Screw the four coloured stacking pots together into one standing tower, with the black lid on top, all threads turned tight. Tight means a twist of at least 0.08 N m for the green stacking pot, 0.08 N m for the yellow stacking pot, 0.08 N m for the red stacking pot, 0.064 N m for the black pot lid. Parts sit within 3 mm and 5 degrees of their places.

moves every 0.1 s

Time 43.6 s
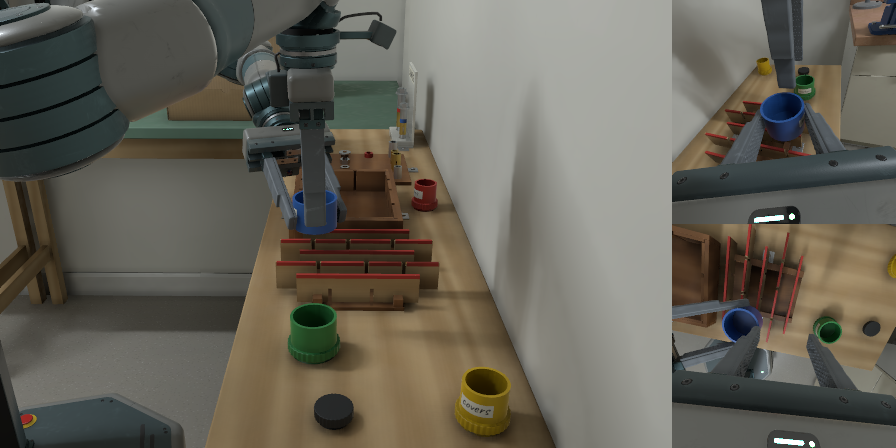C525 R493577422502600501506500400074e446523351 L494586439531541414406500466059e451555580

R499544431499505501500
R499539441499505501500
R499527458
R499516474
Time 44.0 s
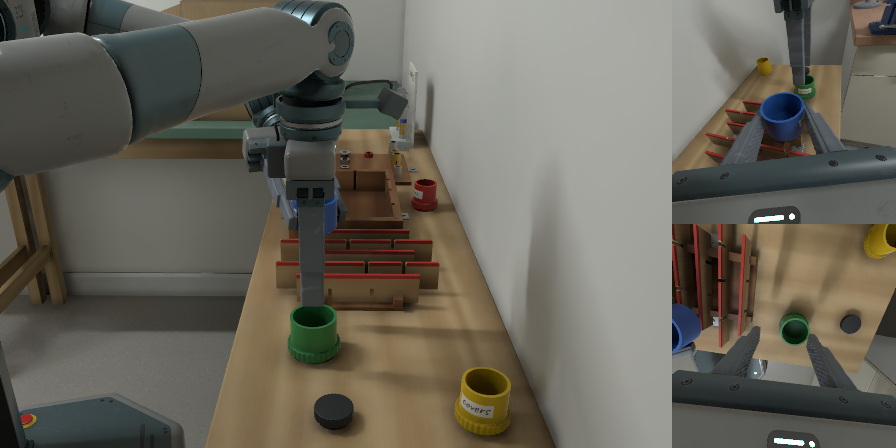C525 R494590402500600500501500400074e433526343 L494586439531541414406500466059e451555580

R499507488
hold
R499500499
hold
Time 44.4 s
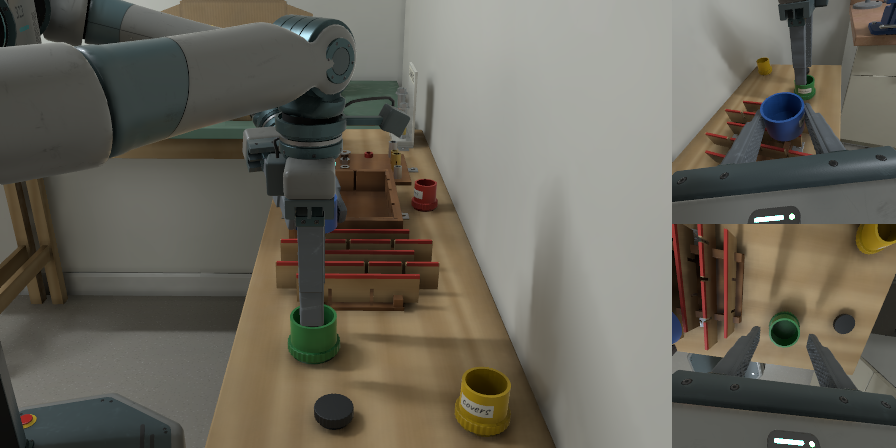C525 R494592398500600500501500400074e431526342 L494586440531541414406500466059e451555580

hold
R499503500
R499507500
R499517500
R499524500
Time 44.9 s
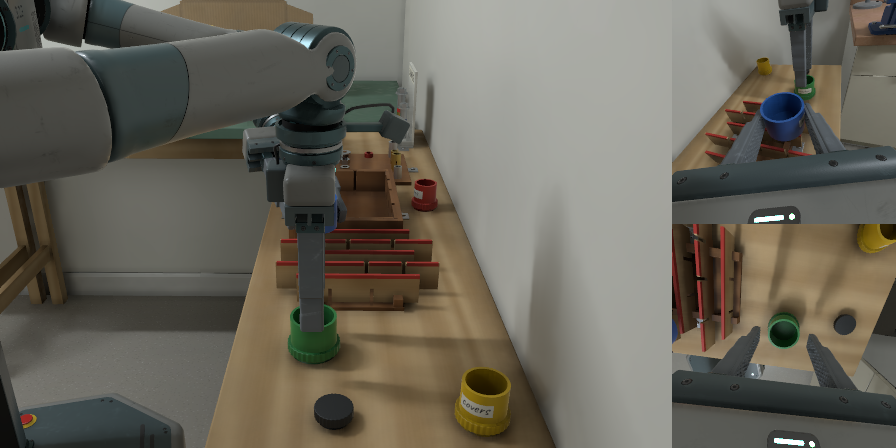C525 R494595398500600500501500400074e430527342 L494586440531541414406500466059e451555580

R499524501
R498519501
R499511501
hold
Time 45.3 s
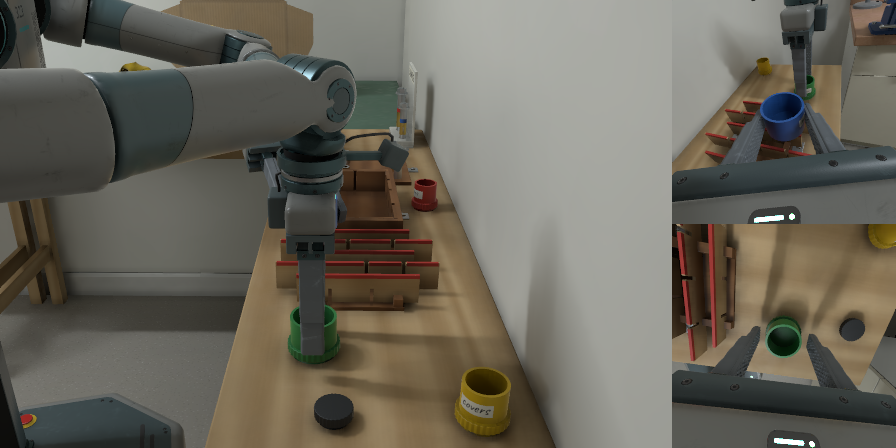C525 R494602398500600500501500400074e431528342 L494586439531541414406500466059e451555580

hold
hold
R499498501500501500476
hold
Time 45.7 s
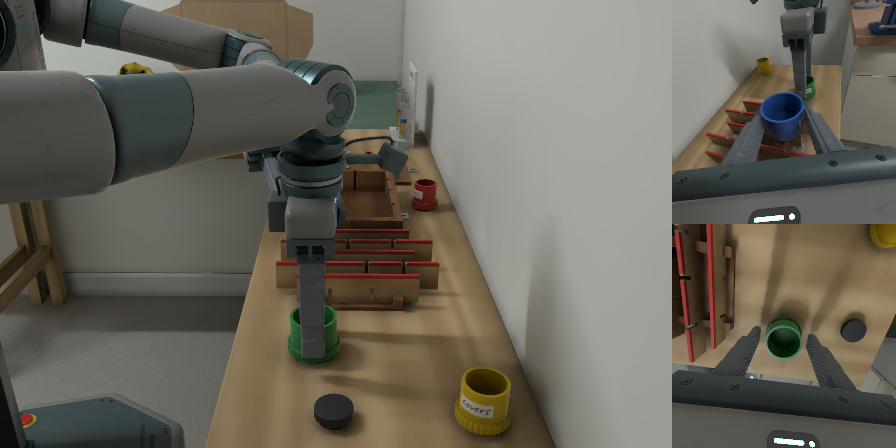C525 R494602398500600500500500400059e431528342 L494586439531541414406500466059e451555580

hold
R498498500500500500497
hold
hold
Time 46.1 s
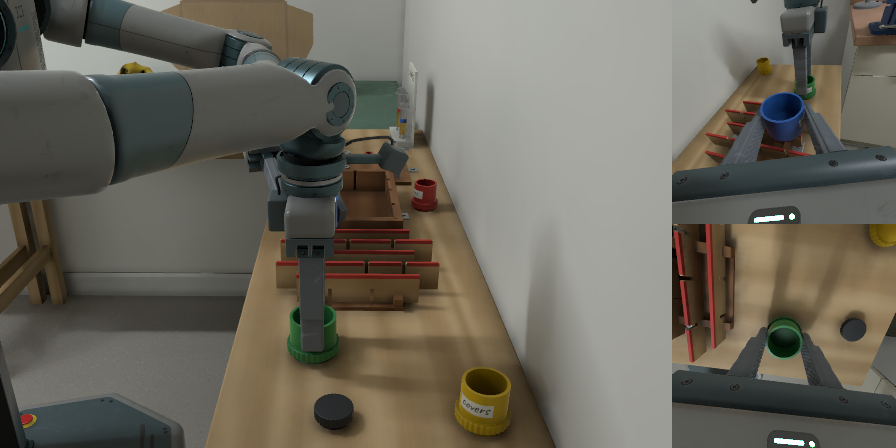C525 R494602398500600500500500400052e431528342 L494586439531541414406500466059e451555580

R499499501
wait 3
R499495501
R499489501500499499500
R499474501500495499500
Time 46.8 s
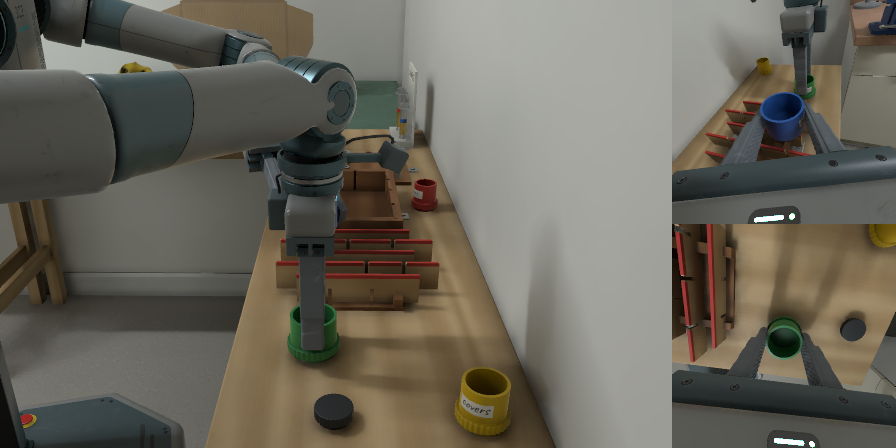C525 R494601398500600500500500400051e431528342 L494586439531541414406500466059e451555580

R499458502500490500500
R498438509500483500500
R499425518500479500500
R498424533500475500500e528484517
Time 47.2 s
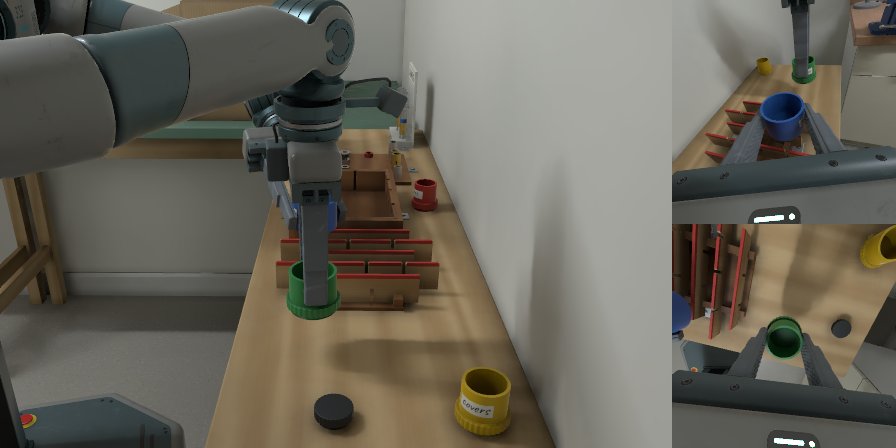C525 R494585400500600500515500401051e432526342 L494586439531541414406500466059e451555580

R498432547500474500500e539482524
R498449559499474500500
R497467566499474500500
R497483569499474500500
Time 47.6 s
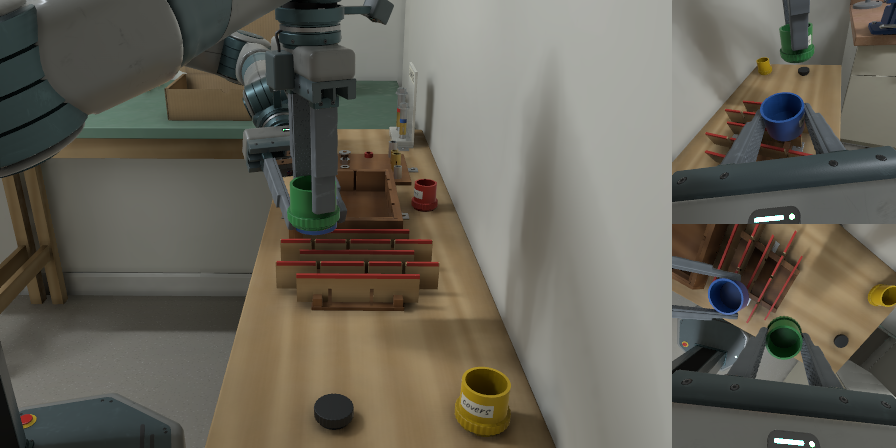C525 R494567417501600500542500409051e445521350 L494586440531541414406500466059e451555580

R497492568500474500500
R497497562500475501500
R497499553501477501500
R497499538501482500500
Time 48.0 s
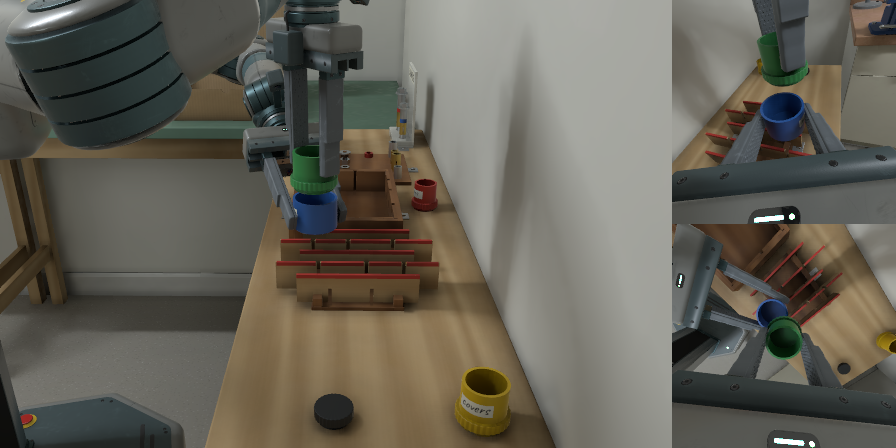C525 R493566437500600499566499425051e459520363 L494586440531541414406500466059e451555580

R498499524501487500500
hold
hold
hold
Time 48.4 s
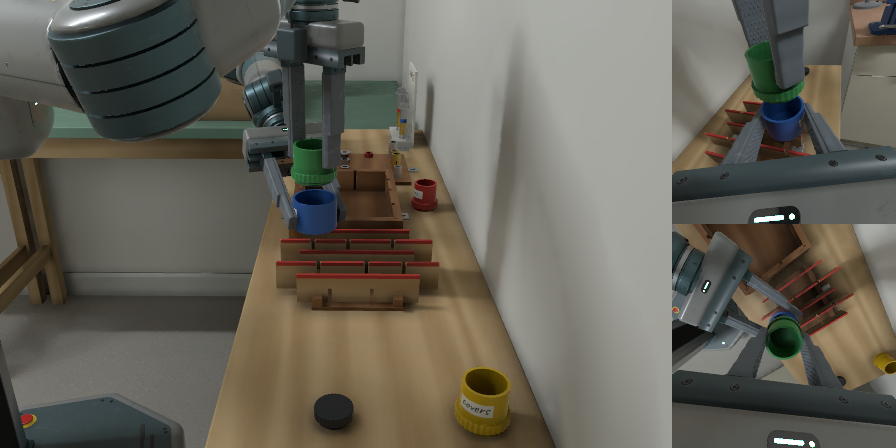C525 R493566442500600500574500432051e462520366 L494586439531541414406500466059e451555579

hold
R499500502
R499502502
R499507502
R499512501e499502499
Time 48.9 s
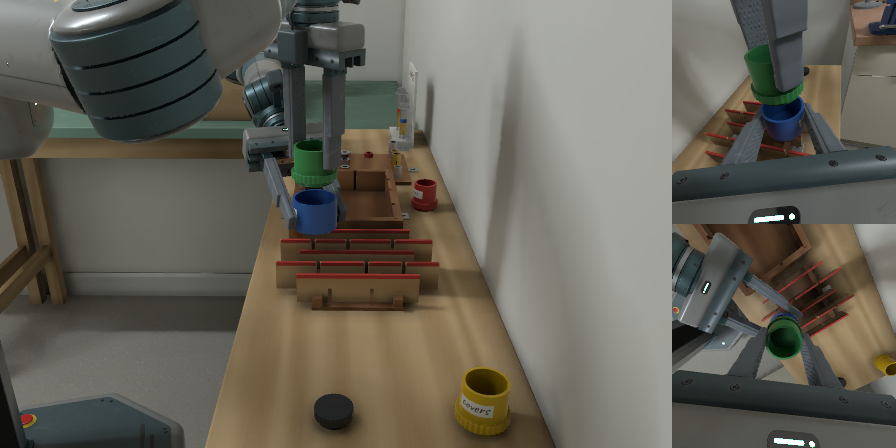C525 R493567443500600500574500433051e463520367 L494586440531541414406500466059e451555580

R499516501e499506498
R499517500e499506499
R498513501
R498509500500502500500
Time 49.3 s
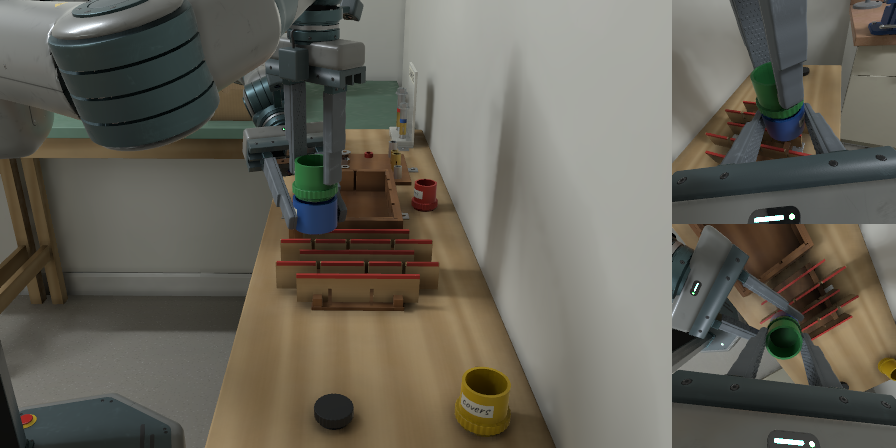C525 R493572443500600500574500433051e462522366 L494586440531541414406500466059e451555580

R499504501500512499500
R499501501500526500500
R499500501500544500500
R499500501500559500500
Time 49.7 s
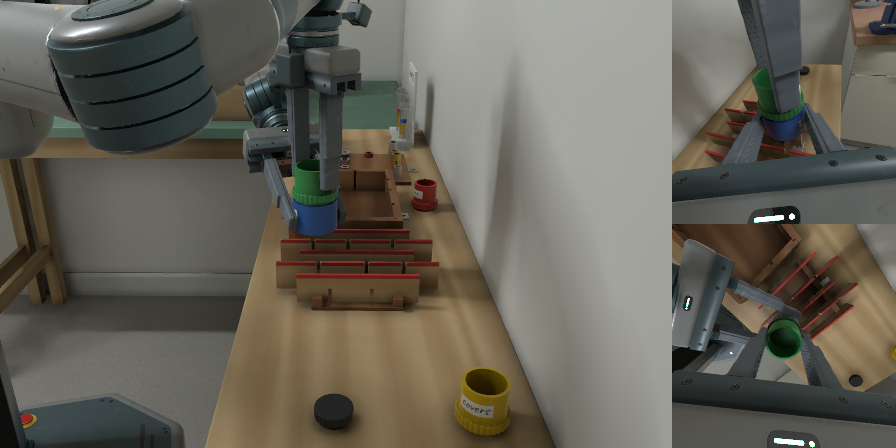C525 R493573443500600500557500418052e462522366 L494586440531541414406500466059e451555580

R499500501500569500500e500498500
R499500501500574500500
R498500501500576500500
R498500500500577500500e500496501
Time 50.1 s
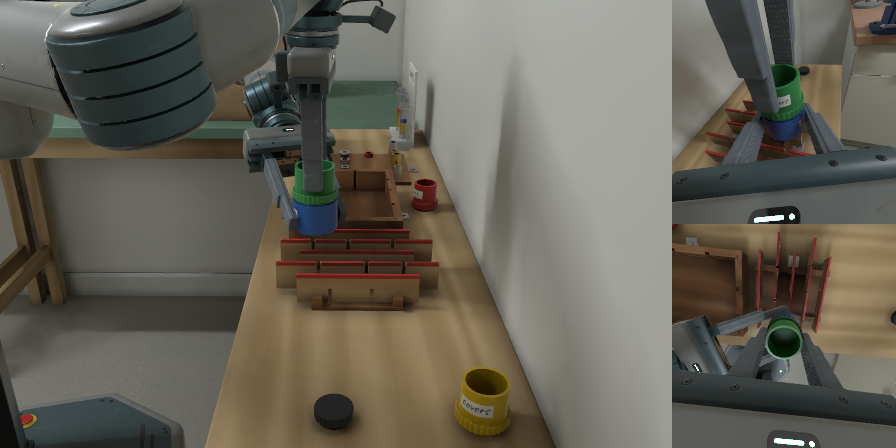C525 R493573443500600500494500400051e462521366 L494586440531541414406500466059e451555580

R498501500500577500500
R499501501500577500500
R499500501500576500500
R498500501500576500500
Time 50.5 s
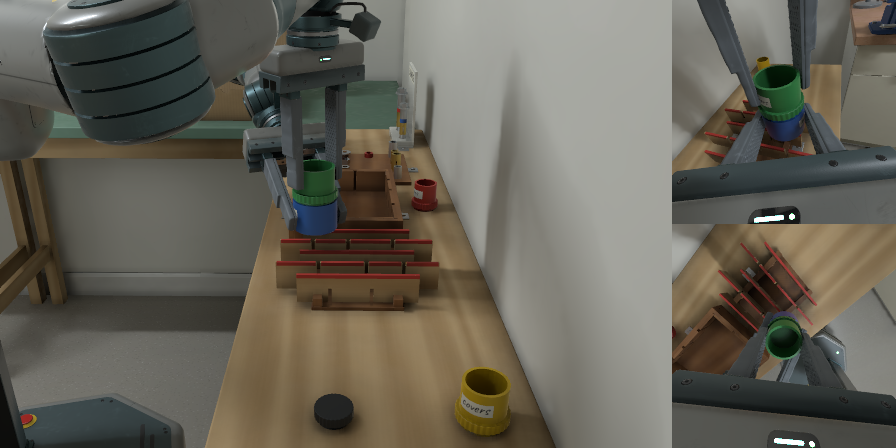C525 R493573443500600500416500446051e462520366 L494586440531541414406499466059e451555579

R498501501500576500500e500497500
R498501501500576500500
R498501501500577500500
R498501501501577500500
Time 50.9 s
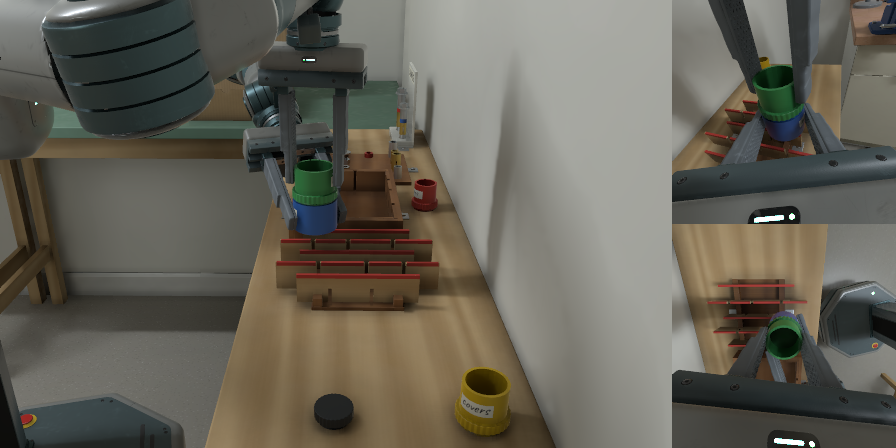C525 R493573443500600499403500526051e461519366 L494586440531541414406500466059e451555579

R498501501501577500500e499496500
R498501501501576500500
R498500502500576500500
R498500502500576500500 L498497501
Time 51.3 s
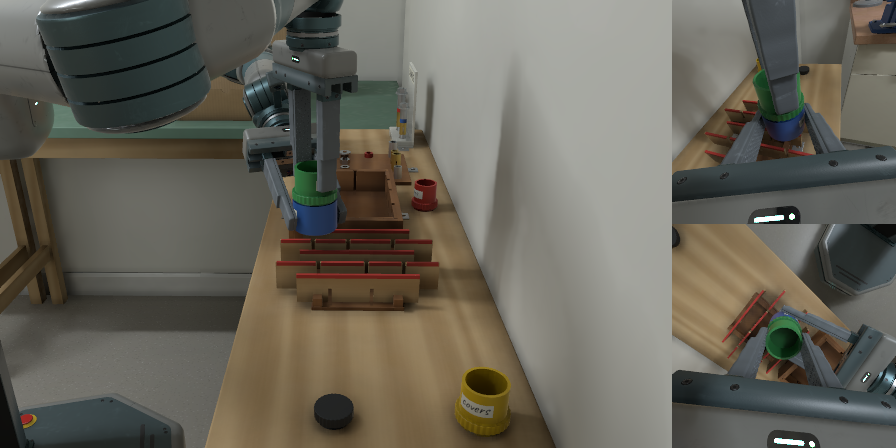C525 R493573443500600500455500589051e461518365 L494586439531541414406500466059e451555579

R499500502500576500500
R499501502501577500500e499498499
R499501501501577500500
R499501501500577500500
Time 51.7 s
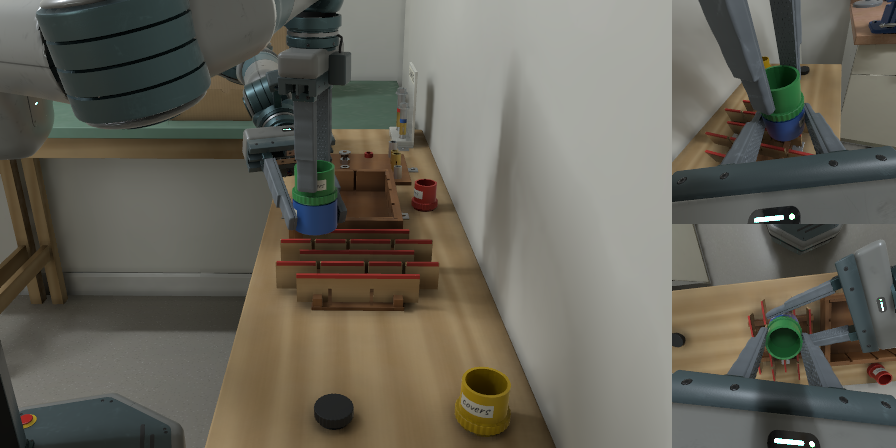C525 R493573443500600500526500597052e461517365 L494586440531541414406500466059e451555579

R499501501500576500500
R499501502500574500500e500497500
R499501502500565500500
R499500501500553500500
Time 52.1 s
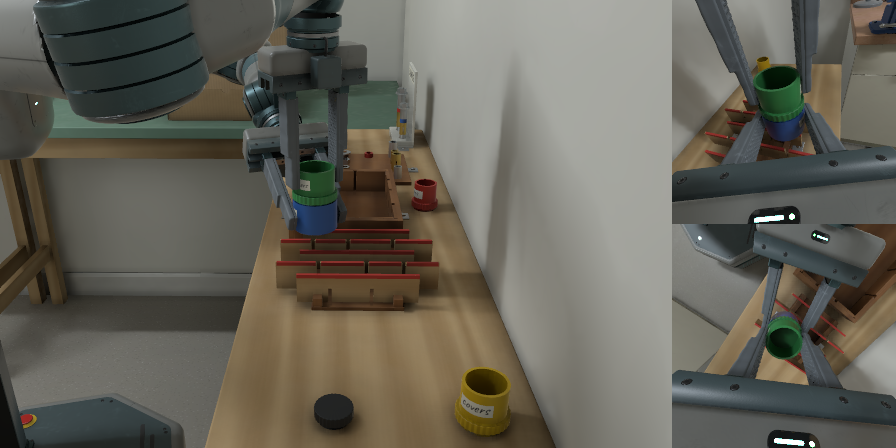C525 R493573443500600500592500539051e461516365 L494586440531541414406500466059e451555580

R499500501500534500500
hold
hold
R499501501500503499500
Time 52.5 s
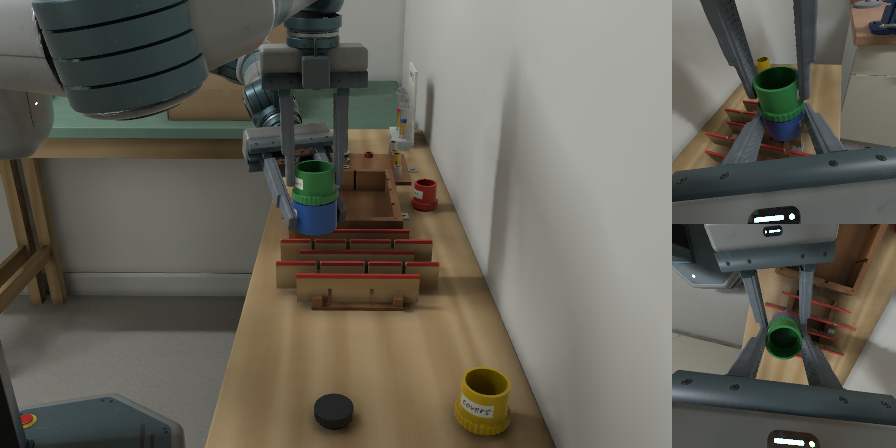C525 R493573443500600500599500511051e461516365 L494586440531541414406500466059e451555580

hold
hold
hold
R499500501500498500512
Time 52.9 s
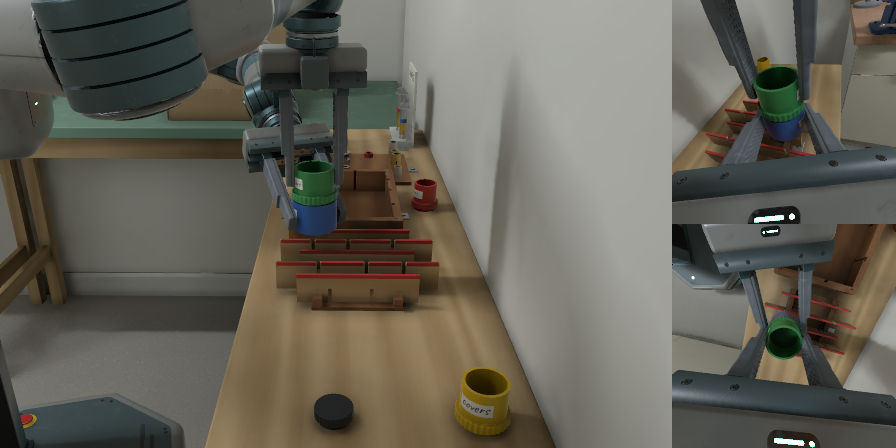C525 R493573443500600500600500510051e461516365 L494586440531541414406500466059e451555580

R499500501500494500500
R499500501500480500500
R499498501500464500500
R499497501500447500500
